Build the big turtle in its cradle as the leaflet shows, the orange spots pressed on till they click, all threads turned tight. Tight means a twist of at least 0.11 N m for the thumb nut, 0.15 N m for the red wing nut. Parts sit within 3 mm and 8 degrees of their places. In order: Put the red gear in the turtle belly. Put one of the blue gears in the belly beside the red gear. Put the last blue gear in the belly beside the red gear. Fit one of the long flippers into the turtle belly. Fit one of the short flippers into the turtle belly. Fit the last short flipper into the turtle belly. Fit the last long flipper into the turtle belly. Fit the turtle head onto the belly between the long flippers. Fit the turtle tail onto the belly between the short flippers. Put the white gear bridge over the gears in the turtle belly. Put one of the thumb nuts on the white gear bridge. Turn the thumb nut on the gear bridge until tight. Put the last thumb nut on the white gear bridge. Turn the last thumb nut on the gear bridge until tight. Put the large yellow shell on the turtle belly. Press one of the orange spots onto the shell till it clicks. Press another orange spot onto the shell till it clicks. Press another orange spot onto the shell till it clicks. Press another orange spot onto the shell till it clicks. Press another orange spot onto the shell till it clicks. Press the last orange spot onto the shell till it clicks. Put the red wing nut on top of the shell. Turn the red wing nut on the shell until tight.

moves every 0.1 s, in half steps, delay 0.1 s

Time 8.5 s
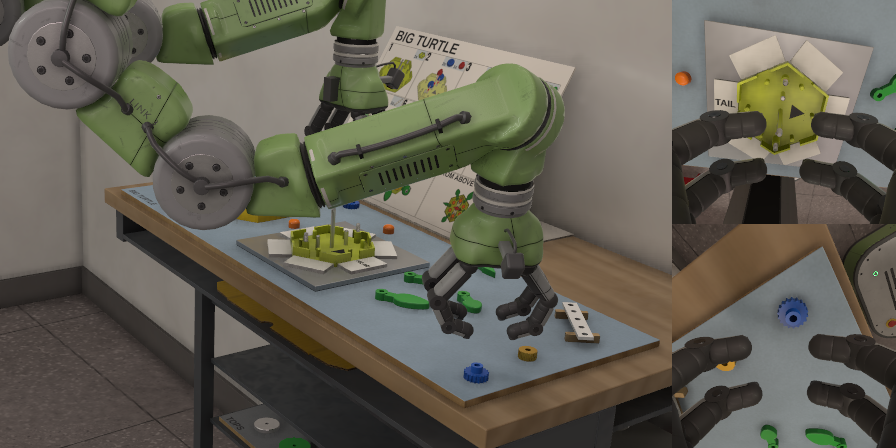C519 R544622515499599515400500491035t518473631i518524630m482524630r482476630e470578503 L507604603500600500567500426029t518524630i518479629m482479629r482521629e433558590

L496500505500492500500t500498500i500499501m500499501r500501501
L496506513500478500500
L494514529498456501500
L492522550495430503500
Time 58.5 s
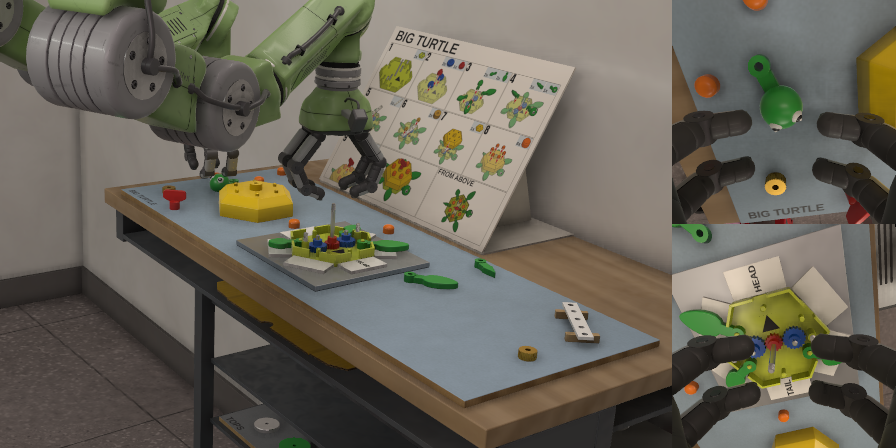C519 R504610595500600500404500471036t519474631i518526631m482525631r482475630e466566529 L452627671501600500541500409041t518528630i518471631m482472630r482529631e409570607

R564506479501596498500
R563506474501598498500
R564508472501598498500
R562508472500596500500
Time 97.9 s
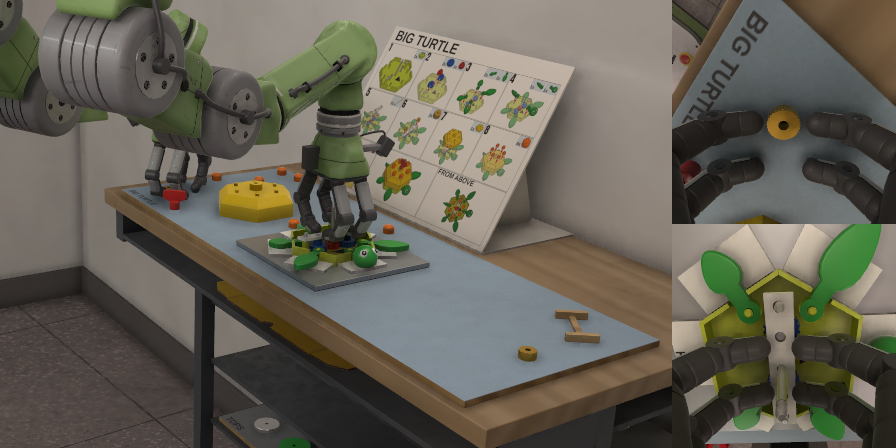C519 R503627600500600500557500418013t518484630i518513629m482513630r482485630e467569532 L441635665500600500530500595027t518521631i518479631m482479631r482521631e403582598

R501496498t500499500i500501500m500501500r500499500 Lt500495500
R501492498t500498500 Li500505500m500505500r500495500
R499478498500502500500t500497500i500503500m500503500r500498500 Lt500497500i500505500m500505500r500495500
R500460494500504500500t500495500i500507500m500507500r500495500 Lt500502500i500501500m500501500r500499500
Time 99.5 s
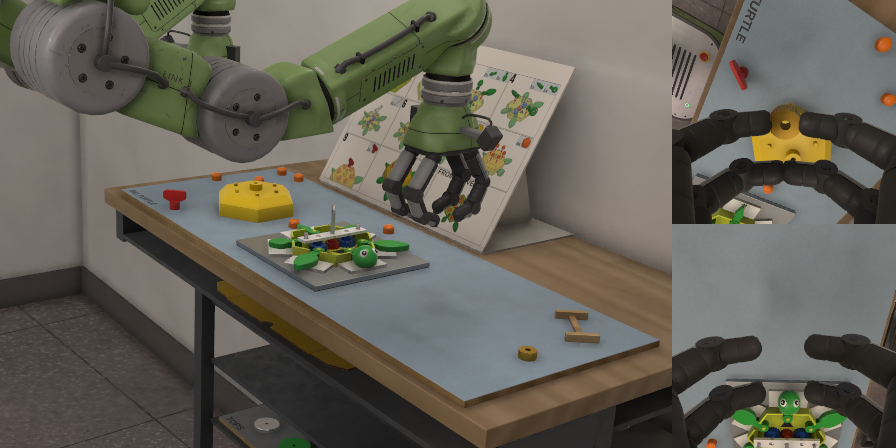C519 R536607559499600501417500445026t518479630i518521631m482522631r482479631e474565518 L456603652500600501549499587014t518516630i518485631m482494627r482506627e407569599

R578534406499594498500 L577484411498538499500i500508496m500499500r500501500
R576540405498592499500 L573488408498538499500t500496498
R571552410498586499500 L570490407498538499500i500507497
R564562418499576498500 L566492404498538499500
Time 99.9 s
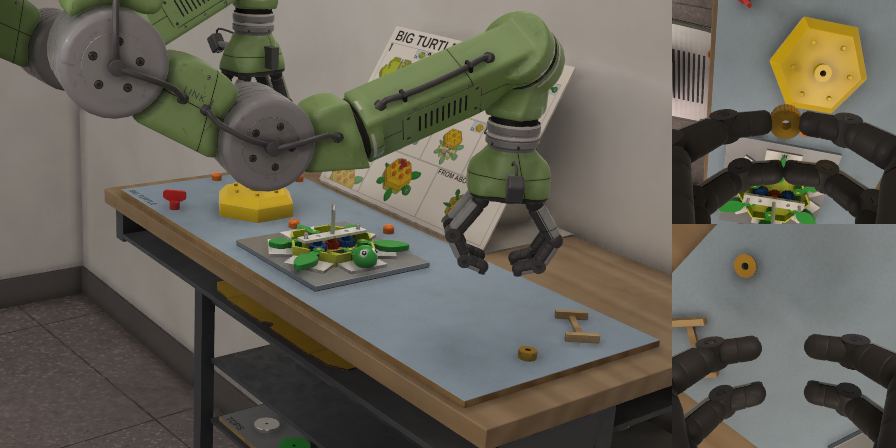C519 R553616539499600500401499512026t518479630i518521631m482522631r482479631e481571514 L473600633499600501572500570015t518516631i518485631m482493627r482508627e411565595

R540556445499550498500 L563492401499538498500t500495497i500508496
R518542474499524498500 L558492398499538498500t500494497m500501500r500499500
R504522493 L552496396499538498500
L548504397498538499500
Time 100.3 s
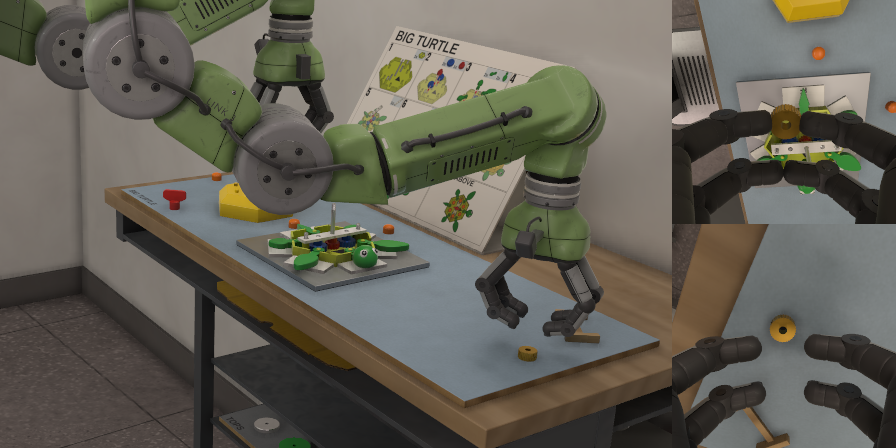C519 R561627529499600500410499543026t518479630i518521631m482522631r482479631e487576511 L487598611500600501589500546015t518516631i518485631m482493627r482507627e417564591

L540526401498536499500
R498498501501500498500 L531552411498530499500
L515582446499518498500
L503600480
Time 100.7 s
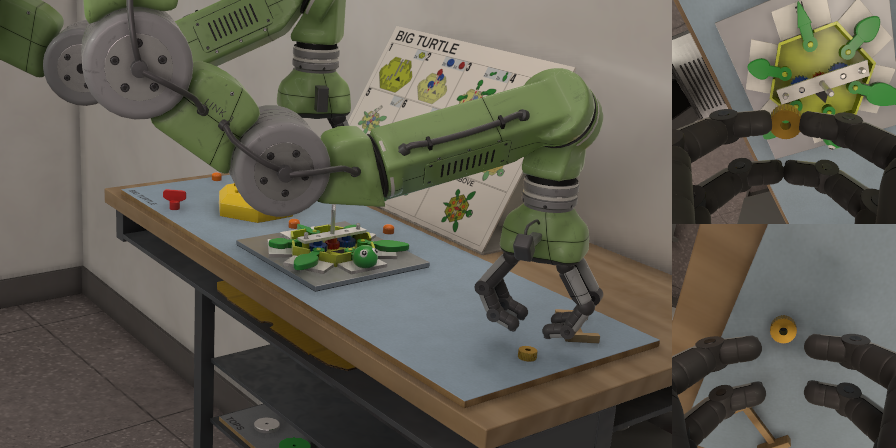C519 R561627529500600500410500543026t518479630i518521631m482522631r482479631e486576511 L495607591499600501597501524015t518516631i518485631m482493628r482507628e422567586

L498584499
L497554503t500495498
L496524501
hold
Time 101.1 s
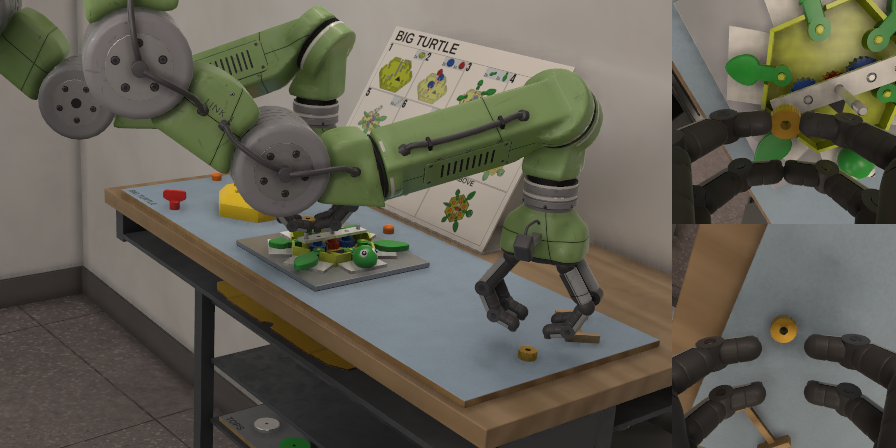C519 R561627529500600500410500543026t518479630i518521631m482522631r482479631e486576511 L495622590499600500597500522015t518516631i518485631m482493628r482507628e421578585

L498500501i500507496
Lm500500501r500501500
hold
hold
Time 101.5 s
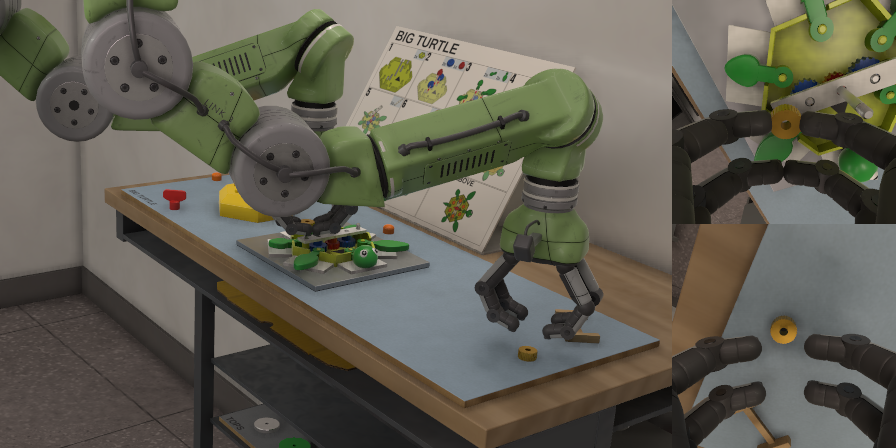C519 R561627529500600500410500543026t518479630i518521631m482522631r482479631e486576511 L495623590500600500597500523015t518516631i518485631m482493628r482508628e420579585

R496498501 L496498501
R495498503
hold
hold
hold
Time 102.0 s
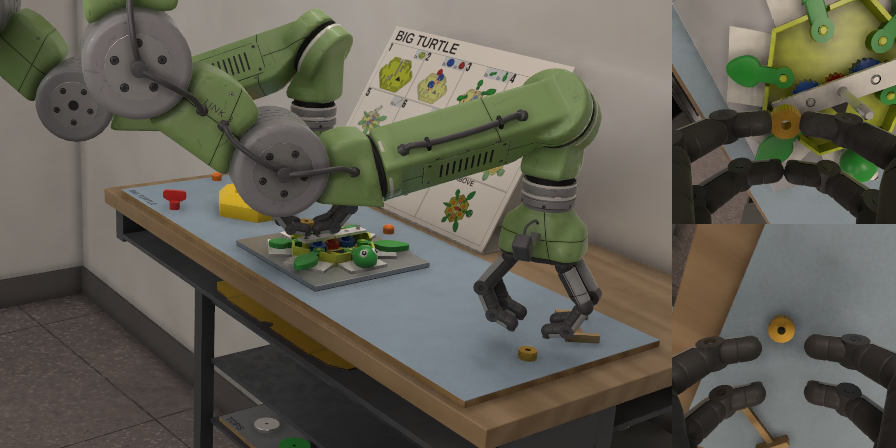C519 R560627529500600500410500543026t518479630i518521631m482522631r482479631e486576511 L495623590500600500597500523015t518516631i518485631m482493629r482508628e420579585

L498502501
L496504501
L496506499
L498510499
L498510499
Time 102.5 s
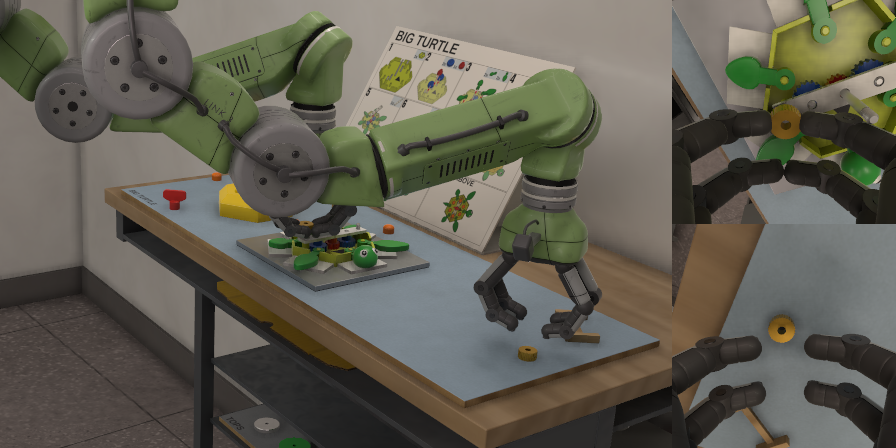C519 R560627529500600500410500543026t518479630i518521631m482522631r482479631e486576511 L494624590500600500597500523015t518516631i518485631m482493629r482508628e419579585

L498508501500508500500
L492504500500542500500
L485500500500578500500
L482500503500596500500i500509497m500501499r500498500
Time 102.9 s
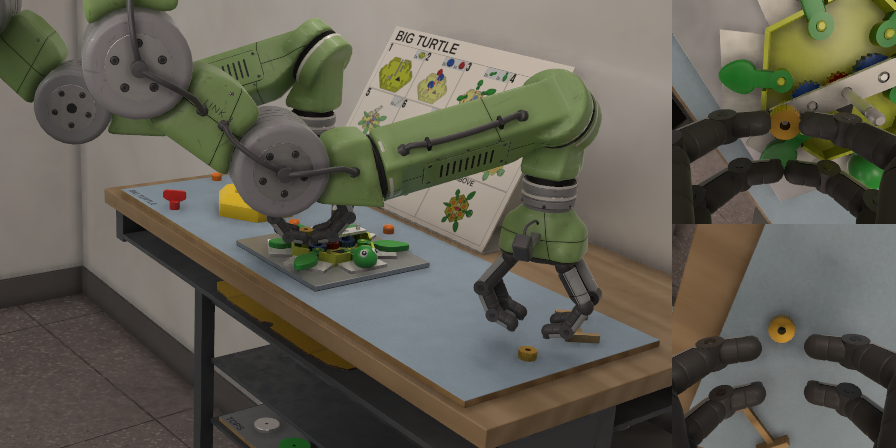C519 R560627529500600500410500543026t518479630i518521631m482522631r482479631e486576511 L494626590500600500600500501015t518516631i518485631m482493629r482508628e418579585

L484500506500600500500
L485500508500600500500
L487500511500600500500
L488500513500598500500
